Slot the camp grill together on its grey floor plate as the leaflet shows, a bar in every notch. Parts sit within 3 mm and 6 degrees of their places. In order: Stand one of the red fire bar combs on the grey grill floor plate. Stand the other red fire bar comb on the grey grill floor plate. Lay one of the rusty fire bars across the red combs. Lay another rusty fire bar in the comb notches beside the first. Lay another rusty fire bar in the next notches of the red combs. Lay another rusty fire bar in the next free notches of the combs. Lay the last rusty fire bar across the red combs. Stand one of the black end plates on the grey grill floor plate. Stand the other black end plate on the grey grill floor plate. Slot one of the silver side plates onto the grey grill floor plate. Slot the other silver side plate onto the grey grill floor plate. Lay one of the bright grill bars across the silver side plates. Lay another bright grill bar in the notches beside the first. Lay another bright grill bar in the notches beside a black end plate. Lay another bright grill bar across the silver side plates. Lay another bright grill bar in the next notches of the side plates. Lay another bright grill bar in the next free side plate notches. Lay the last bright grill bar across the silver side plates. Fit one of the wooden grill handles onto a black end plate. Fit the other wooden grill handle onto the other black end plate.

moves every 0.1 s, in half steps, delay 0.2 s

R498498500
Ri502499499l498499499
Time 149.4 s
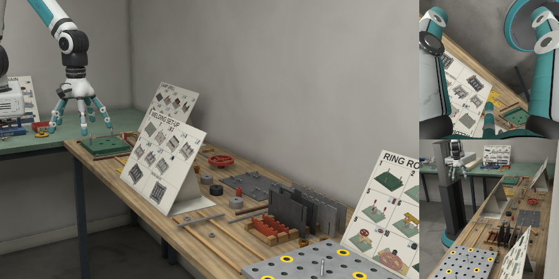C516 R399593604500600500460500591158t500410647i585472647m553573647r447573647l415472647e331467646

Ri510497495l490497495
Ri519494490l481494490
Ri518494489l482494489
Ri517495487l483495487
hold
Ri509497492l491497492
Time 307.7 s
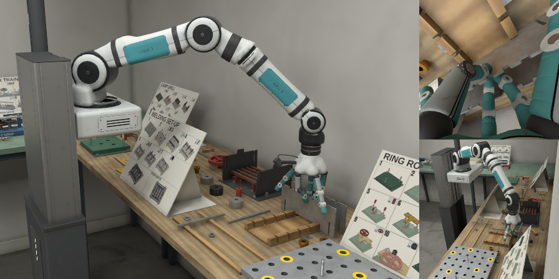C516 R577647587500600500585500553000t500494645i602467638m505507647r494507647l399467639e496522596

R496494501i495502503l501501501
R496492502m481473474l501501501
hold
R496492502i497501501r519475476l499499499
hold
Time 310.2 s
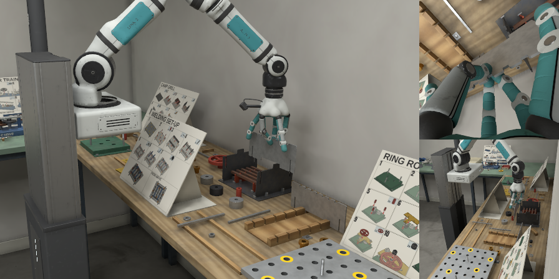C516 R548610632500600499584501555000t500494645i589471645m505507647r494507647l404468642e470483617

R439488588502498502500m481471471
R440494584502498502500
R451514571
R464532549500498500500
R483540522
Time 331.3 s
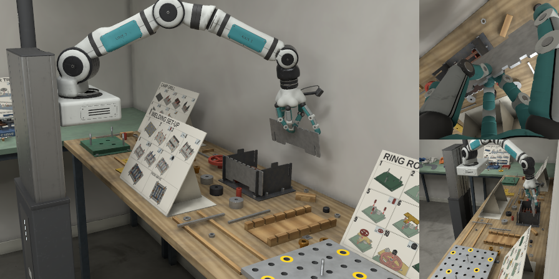C516 R569604648515598510418518445000t500493644i589471645m505506646r495506647l411471645e464507646

Rr519476475 B500553501
B500546500
B500536500
B499526500
B499515500
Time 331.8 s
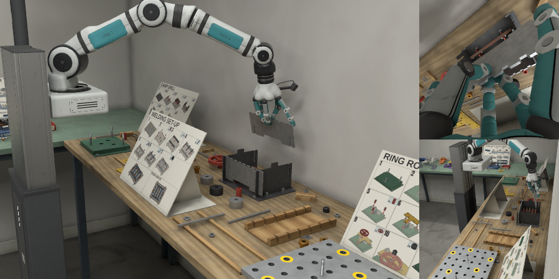C516 R554604674515598510418518445000t500493644i589471645m505507646r495507647l411471645e449507669

hold
hold
hold
hold
hold
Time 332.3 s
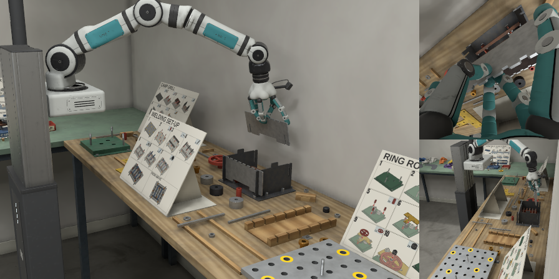C516 R553604674514598510418518445000t500493644i589471645m506507646r495507647l411471645e447508672

R505506507
R517522510
R519544508
R513552506
R504548503
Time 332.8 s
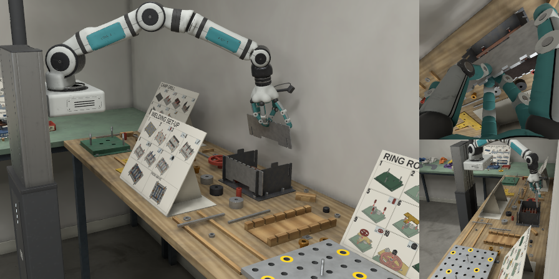C516 R556610676514598510418518445000t500493644i589471645m506506646r495507647l411471645e451514673

R498532502500498498500
R496514499
hold
hold
R496494501
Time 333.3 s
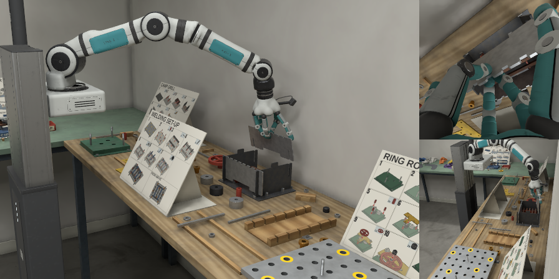C516 R557619677515598510419518445000t500493644i589471645m506507646r495507647l411471645e453519673

hold
R498498502
R501502504498502498500
R501504504
R501504504
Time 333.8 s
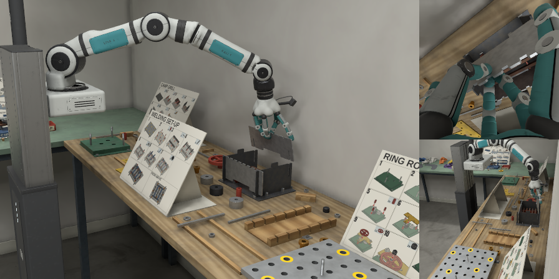C516 R558620677515598509418518445000t500493644i589471645m506507646r495507647l411471645e453520673

R498504502
R496504502
R496504501
R496504501
R496506501
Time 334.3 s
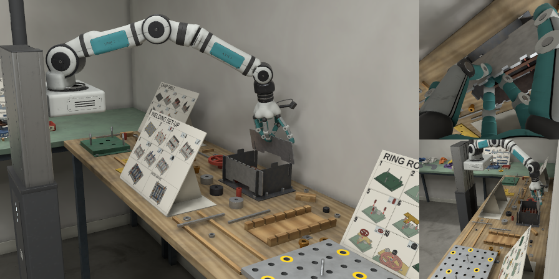C516 R558623677515598509418518445000t500493644i589471645m506507646r495507647l411471645e454522674

R496506501
R496504501
R496504501
R496504501
R498504500
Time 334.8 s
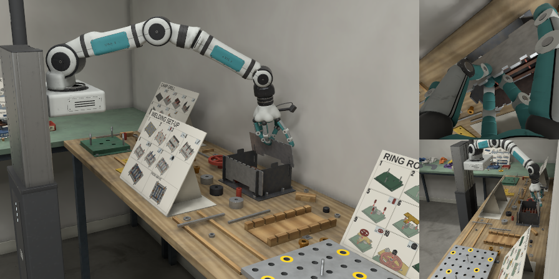C516 R558627677515598509418518445000t500493644i589471645m506507646r495507647l411471645e454524674

R498504500
R496504501
R496504501
R496504501
R496506501
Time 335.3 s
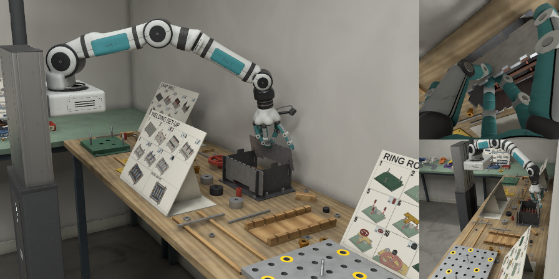C516 R558630677515598509418518445000t500493644i589471645m506507646r495507647l411471645e455526674

R498504500
R496504501
R496504501
R496506501
R498506500
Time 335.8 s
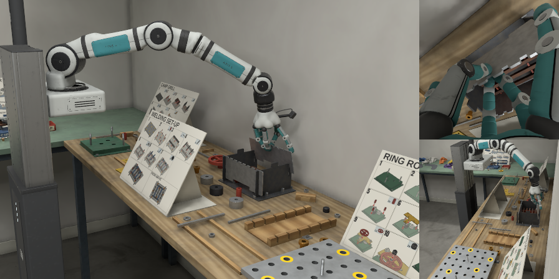C516 R558633677515598509418518445000t500493644i589471645m506507646r495507647l411471645e455528674

R498506502
R498504502
R498506502
R498508502t499528476r520477476
R498510502t499528476
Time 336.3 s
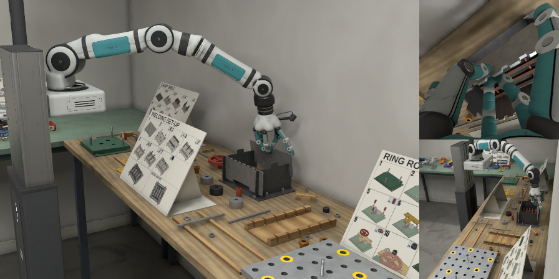C516 R559635678515598509418518445000t500493644i589471645m506506646r495506647l411471645e456530674

R498510502t499529476
R500510502t499529476
R500510502t499529476
R500508502t499529475
R500508502
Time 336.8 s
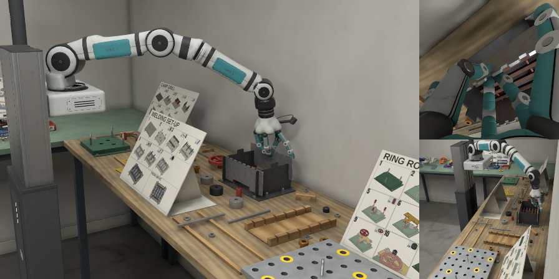C516 R559638678515599509418517445000t500493645i589471645m506506646r495506647l411471645e457534674

R498506502
R498506502
R498506502
R498506500
R498506500
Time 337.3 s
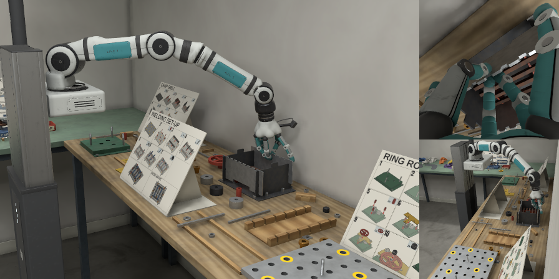C516 R559641678515599509418517445000t500493645i589471645m506506646r495507647l411471645e457537674

R498506500
R498506500
R498508500
R498506500
R496502501
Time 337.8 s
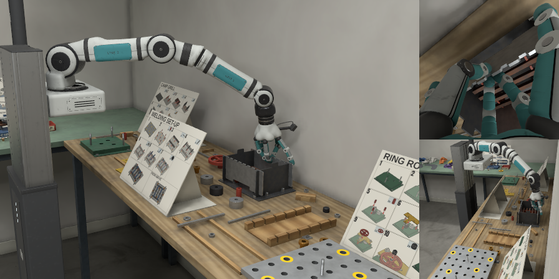C516 R560644678515598509418517445000t500493645i589471645m506506646r495506647l411471645e458539674

hold
Rt499529475r519477477
Rt499529475
R496504501t499522483m486482484r514483485
R498502500t500507496m496494496r504495496
Rt500499500m500501500r500501500
R496500501
Rt500500499m500500499r500500499
R496498501t500500499m500500499r500500499
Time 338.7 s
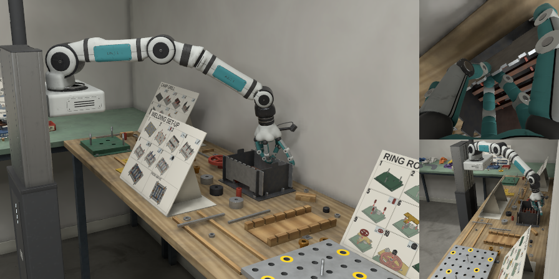C516 R560644678515598509418518445004t500490646i589471645m507508647r494508647l411471645e458539674

R496496501t500498499m501502499r499502499
R496492501t500494500i509497495m503504500r497505500l491497495
R498488500t500492501i515495491m502504500l484495491
R498484500t500495501i518494488l484495490
R498482498t500499501i514496490l486495490
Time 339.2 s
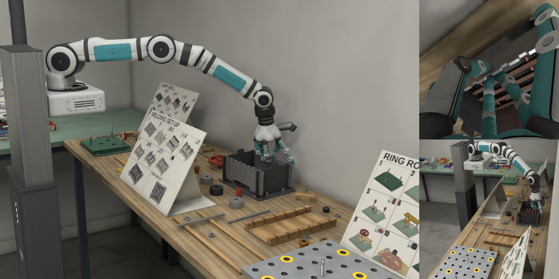C516 R559644679515598509418518445012t500486645i593470643m509510646r492511647l406470643e457538674

R496478499i509497492l491497493
R496480501i506498495m500501500l494498495
hold
R498496500
R498496500l499500499
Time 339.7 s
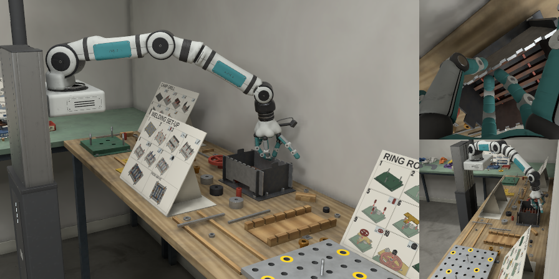C516 R559640678515598509418518445017t500483646i612464630m510513646r490513647l388464630e457535674

hold
R496494501
R498478500l498499498
R494460501
R474450503500502502500l498499498
R450452506499502504500
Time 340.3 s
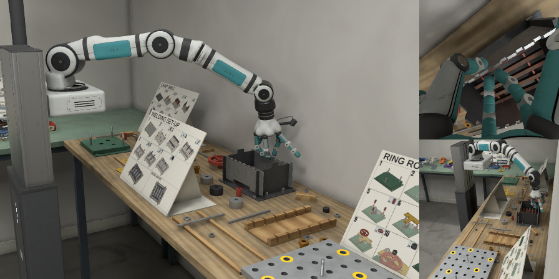C516 R559636679515598509418518445017t500483646i613463629m510513646r490513647l388463630e456532674

R427466511497500504500
R407484514497500504500
R399494515497500504500
R399494515497502506500
R399494515497502506500
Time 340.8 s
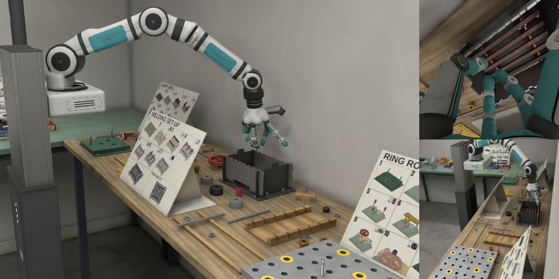C516 R542629681513599507417515446017t500483646i613463629m510513646r490513647l387463629e448508676

R399494515497500506500
R399494515497500506500
R401494513497502506500
R401494513497502506500
R401494515497500506500
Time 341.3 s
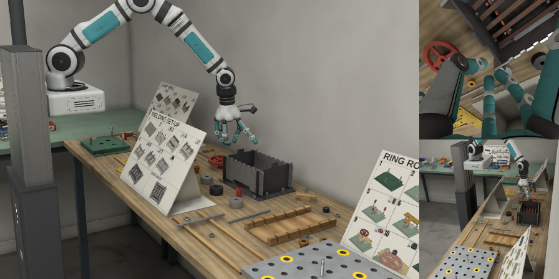C516 R515628685508600504416509446017t500483646i613463629m510513646r490513647l387463629e437492680

R401494515497500506500
R403494514497500506500
R411494511497502506500
R421494510499502506500
R440496508499500504500
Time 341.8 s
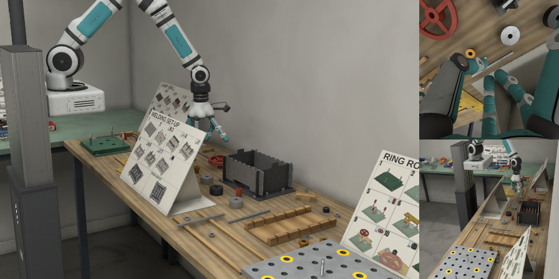C516 R489626690503600501416503447017t500483646i613463629m510513646r490513647l387463629e425481682

R460498505
R480498503500500502500
hold
hold
hold
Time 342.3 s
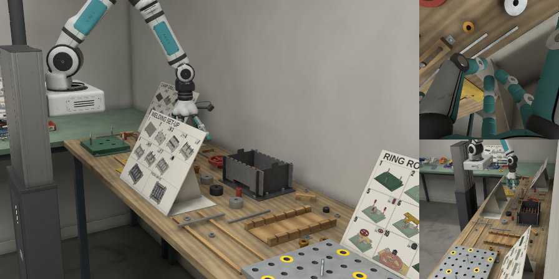C516 R477626692501600500415500447017t500483646i613463629m510513646r490513647l387463629e421478683

hold
hold
R499500496
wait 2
R500500498r501499499
R495512491t500501500
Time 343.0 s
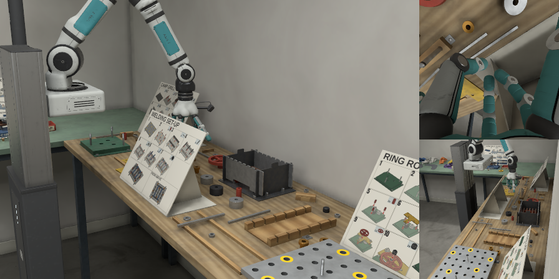C516 R477626691500600500415500447017t500483646i613463629m510513646r490513647l387463629e421478683

R492528483t500505497i499500501m497496497r504495497l501500501
R491548479t500501500i500500499m499499500r501499500
R494566481t500502499m499499499r501499499
R497580488t500508495i498501502m496494496r504494496l502501502
R499588496t500517489i497501503m491487491r509488491l505502505
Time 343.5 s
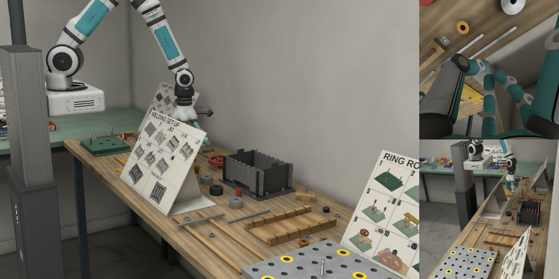C516 R476636688500600500415500447012t500486645i611464631m508512645r492511646l388463629e428484682

R498588498t500516490i495502504m491487491r509488491l507503506
R494580499500502500500t500510494i494502505m492491493l507502506
R492564497t500489507i506498495m502507505r498506505l495498496
R496548499t500490506m502506504r498506504
R496534499500500498500t500494504i504499496m500504502r500503502l496499497
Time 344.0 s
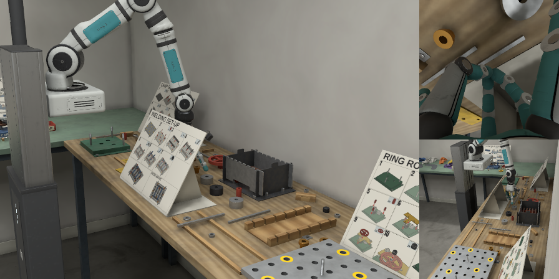C516 R476659687499600500415500448000t500494641i606466635m507506643r494506643l393465635e442500683

R498524498t500498502i504499496m500502501r499503501l497499497
R498512498i502499498
R500504500i502498498
Ri502497498
Rt500503500i501498498m499498500r502498500
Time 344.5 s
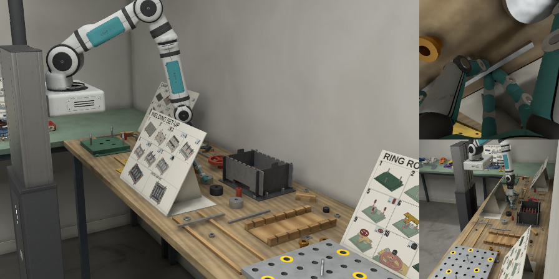C516 R475664687500600500414500448011t500487646i611465631m508511646r492511646l388463630e445504684

Rt500504500m498496500r502497500
Rt500504500r502496500
Rt500501499m500499499r500499499
Rt500510494i500499499m495493495r505493495l503501502
Rt500519487i498500502m490486489r510486489l506502505
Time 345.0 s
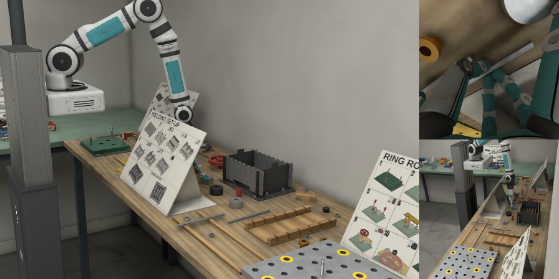C516 R476664687500600500415500448008t500489647i610465632m507510647r493510647l387463629e445504684

Rt500524482i495501504m487482485r513482485l506502505
Rt500522484i494501505l506502505
Ri493502505l506502505
Rt500517488i494502505r512484487l506502504
Ri494501504l506502504
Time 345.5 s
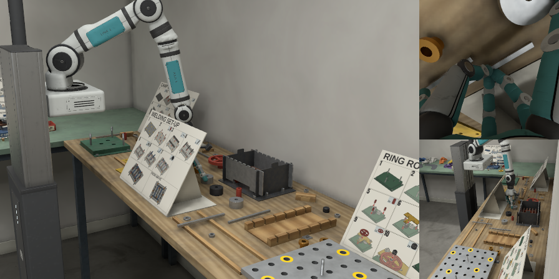C516 R476664687501600500415500448000t500495643i605466636m506508645r494508645l396466636e445504684

Rt500517487i494501504l506502504
Rl507502504
Ri495501503l507502504
Rl507502504
R496498501i496500502l506502503
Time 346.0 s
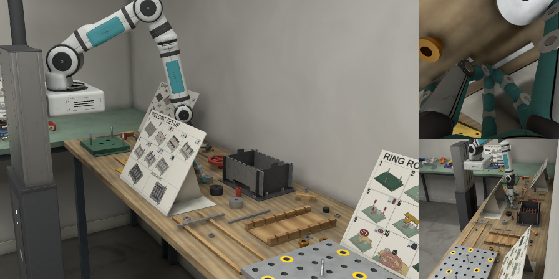C516 R476664687501600500415501448000t500495643i599469640m506508645r494508645l404469642e445504684

R496492501i496500502l506502503
R498484498i496500502
R498476498i496500502
R500458500
R502436502i498500501
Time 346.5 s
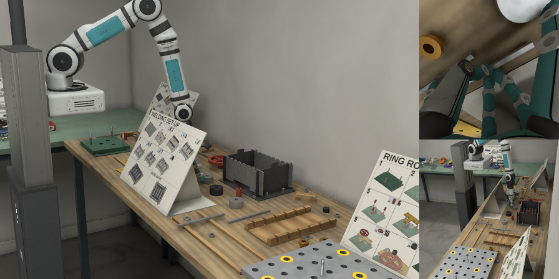C516 R475660687500600500415500448000t500495643i594470643m506507645r494507645l411471645e444502683

R502414500i498500501
R502400500500498500500
R501392504
R503396510500498500500
R520420514500488500500
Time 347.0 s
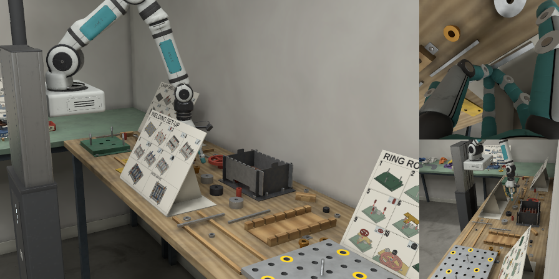C516 R476635688501600500415501447000t500495643i592470644m506507645r494507645l411471645e429485682

R540448513500476500500
R553476503502468500500
R555492491502464500500
R555498485502462500500
R552498483502462498500
